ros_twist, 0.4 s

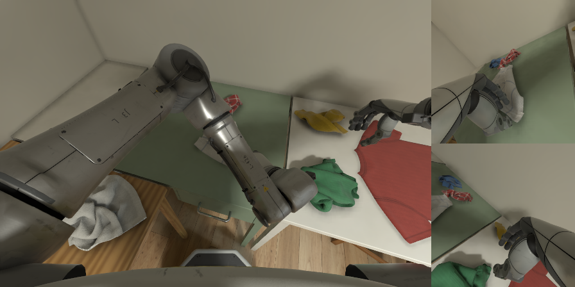R 461 -410 989, 0 9 -100, 100 -3 0, 40, tips 14 23 134, 25 79 135, 6 79 135, -11 80 132. L 435 -125 818, 18 10 -98, -87 -46 -21, 25, tips 15 -29 134, 26 -71 136, 6 -70 135, -12 -73 132. Base. Head 0 53. Camera 128 -4 1394, 60 0 -80, 0 -100 0

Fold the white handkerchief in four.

right_twist: {linear: {x: 0.000, y: 0.000, z: 0.000}, angular: {x: 0.00, y: 0.00, z: 0.00}}
right_gripper: {position: 0.039}
right_thumb: {thumb_x: 0.000, thumb_y: 0.000, thumb_z: 0.000}
right_index: {index_x: 0.000, index_y: 0.000, index_z: 0.000}
right_middle: {middle_x: 0.000, middle_y: 0.000, middle_z: 0.000}
right_ring: {ring_x: 0.000, ring_y: 0.000, ring_z: 0.000}
left_twist: {linear: {x: -0.016, y: -0.010, z: 0.037}, angular: {x: -0.03, y: 0.05, z: -0.05}}
left_gripper: {position: 0.028}
left_thumb: {thumb_x: 0.002, thumb_y: -0.012, thumb_z: 0.000}
left_index: {index_x: -0.004, index_y: -0.001, index_z: -0.001}
left_middle: {middle_x: -0.001, middle_y: 0.005, middle_z: -0.001}
left_ring: {ring_x: 0.000, ring_y: 0.000, ring_z: 0.000}
cmd_vel: {linear: {x: 0.000, y: 0.000}, angular: {z: 0.000}}
head: {pan: 0.00, tilt: 0.00}
